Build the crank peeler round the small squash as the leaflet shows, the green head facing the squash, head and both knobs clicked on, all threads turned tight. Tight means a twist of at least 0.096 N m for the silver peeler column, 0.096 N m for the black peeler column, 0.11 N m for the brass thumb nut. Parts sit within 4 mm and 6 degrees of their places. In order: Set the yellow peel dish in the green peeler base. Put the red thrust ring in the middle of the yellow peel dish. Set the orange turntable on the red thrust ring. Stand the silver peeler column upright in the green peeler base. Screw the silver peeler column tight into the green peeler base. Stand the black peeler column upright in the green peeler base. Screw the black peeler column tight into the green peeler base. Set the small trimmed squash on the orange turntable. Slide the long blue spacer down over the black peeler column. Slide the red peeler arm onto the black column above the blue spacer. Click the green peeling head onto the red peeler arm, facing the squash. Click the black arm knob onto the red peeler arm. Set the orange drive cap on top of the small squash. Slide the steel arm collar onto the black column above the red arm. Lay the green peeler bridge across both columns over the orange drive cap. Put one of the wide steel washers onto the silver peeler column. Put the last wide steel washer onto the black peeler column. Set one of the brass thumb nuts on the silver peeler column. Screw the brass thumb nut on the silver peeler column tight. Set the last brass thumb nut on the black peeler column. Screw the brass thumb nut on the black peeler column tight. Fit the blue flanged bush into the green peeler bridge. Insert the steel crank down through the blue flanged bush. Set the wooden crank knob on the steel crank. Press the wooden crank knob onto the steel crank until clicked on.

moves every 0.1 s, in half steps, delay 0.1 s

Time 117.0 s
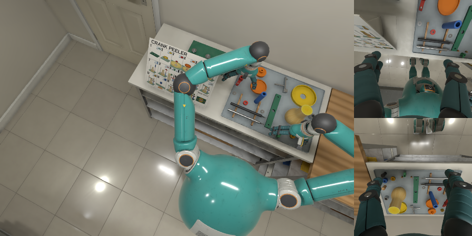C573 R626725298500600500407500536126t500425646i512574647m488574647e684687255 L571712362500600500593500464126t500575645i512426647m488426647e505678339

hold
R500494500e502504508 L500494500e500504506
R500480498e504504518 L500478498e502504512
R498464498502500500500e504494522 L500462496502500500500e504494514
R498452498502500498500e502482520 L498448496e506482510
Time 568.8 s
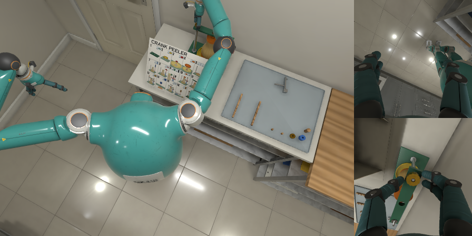C573 R525721455501600499501501600035t500473646i512526646m488526647e548681387 L341716349500600500599500510126t500575645i512426647m488426647e322678280

Rt500506500i500496500m500495500
Rt500501500i500496500m500495500
Ri500496501m500495500
Ri500496500m500499499
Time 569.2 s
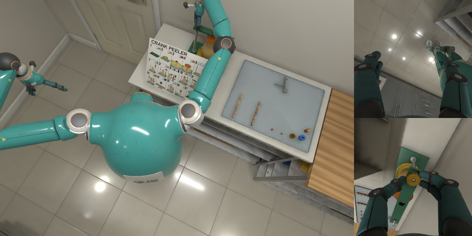C573 R525721455501600499501501600025t500478646i512521646m488520647e548681387 L341716349500600500599500510126t500575645i512426647m488426647e322678280

Ri500495500
Rt500503499i500499499m500498499
Rt500510497i500495498m500492498
Rt500516494i500490496m500488496
hold
R500500500500508500500i500489497m500488497
R500500500500546500500t500515495
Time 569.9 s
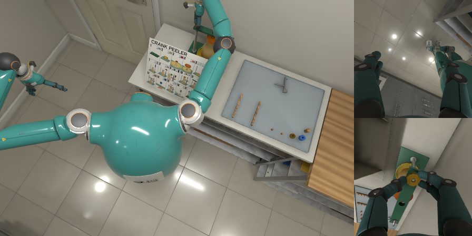C573 R525721455501600499502501600021t500479645i512517646m488518646e548681387 L341716349500600500599500510126t500575645i512426647m488426647e322678280

R500500500500588500500i500489496m500488496
R500500500500606500500t500515494
R500500500500610500500t500516493m500487495
R500500500498610500500t500518492i500487495m500486494
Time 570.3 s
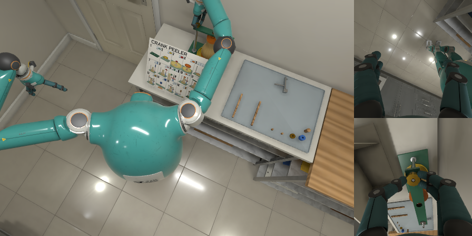C573 R525721455500600499561500579021t500479645i512517646m488518646e548681387 L341716349500600500599500510126t500575645i512426647m488426647e322678280

R500500500498610500500t500519492i500486495m500485494
R500500500500610500500
R502500500500612500500
R500500500498612502500
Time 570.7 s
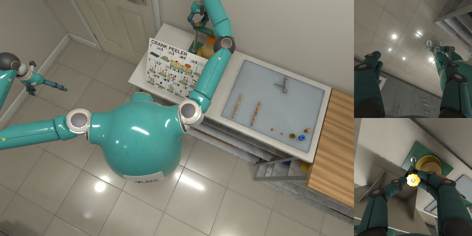C573 R525721455500600500600500508020t500480645i512517646m488518646e548681387 L341716349500600500599500510126t500575645i512426647m488426647e322678280

R500500498498612502500e504490496
R500500498498610500500
R500500498498610500500
R500498498500610500500
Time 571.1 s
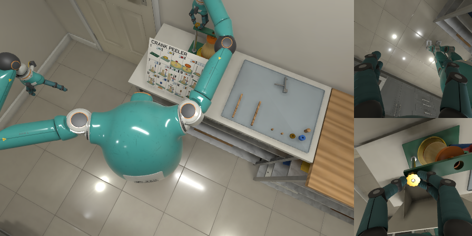C573 R525721455499600500573501431020t500480645i512517646m488517646e548680386 L341716349500600500599500510126t500575645i512426647m488426647e322678280

R498500498500610500500
R498500498498612500500
R498500500498612500500
R498500500500610500500
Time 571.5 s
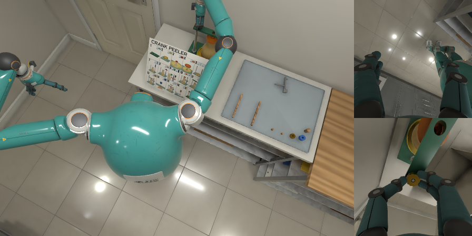C573 R525721455499600500498500400020t500480645i512516646m488517646e549679386 L342716349500600500599500510126t500575645i512426647m488426647e322678280

R498500500500610500500
R498500500498612500500
R498500500498612500500
R498500500500610500500
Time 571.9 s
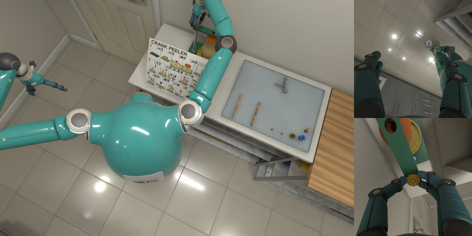C573 R525721455500600500425500434020t500480645i512516646m488517646e549678386 L342716349500600500599500510126t500575645i512426647m488426647e322678280

R498500500500610500500
R498500500500612500500
R498500502500612500500
R500500502500612500500
